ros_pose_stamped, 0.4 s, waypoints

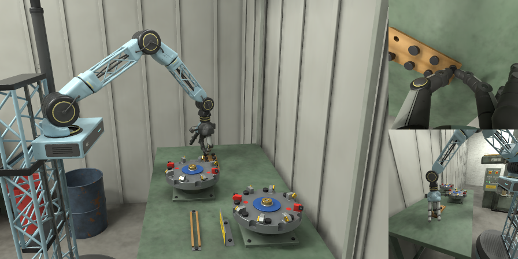R 702 375 903, 1 0 -100, -46 89 0, 2, tips 0 -13 176, 30 124 157, 0 12 178, -30 122 160. Base. Camera 631 -1371 1595, 0 95 -31, 100 -1 -3
pose: {position: {x: 0.7021, y: 0.3753, z: 0.9035}, orientation: {x: -0.239, y: 0.971, z: -0.001, w: 0.002}}
gripper: {position: 0.0022}
thumb: {thumb_x: 0.0000, thumb_y: -0.0131, thumb_z: 0.1764}
index: {index_x: 0.0303, index_y: 0.1245, index_z: 0.1570}
middle: {middle_x: 0.0000, middle_y: 0.0125, middle_z: 0.1782}
ring: {ring_x: -0.0303, ring_y: 0.1219, ring_z: 0.1595}
base: {forward: 0.0000, left: 0.0000, turn_left: 0.000}

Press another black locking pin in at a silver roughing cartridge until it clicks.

pose: {position: {x: 0.7008, y: 0.3751, z: 0.9144}, orientation: {x: -0.240, y: 0.971, z: 0.000, w: 0.001}}
gripper: {position: 0.0000}
thumb: {thumb_x: 0.0000, thumb_y: 0.0040, thumb_z: 0.1676}
index: {index_x: 0.0303, index_y: 0.1129, index_z: 0.1661}
middle: {middle_x: 0.0000, middle_y: -0.0164, middle_z: 0.1646}
ring: {ring_x: -0.0303, ring_y: 0.1115, ring_z: 0.1682}
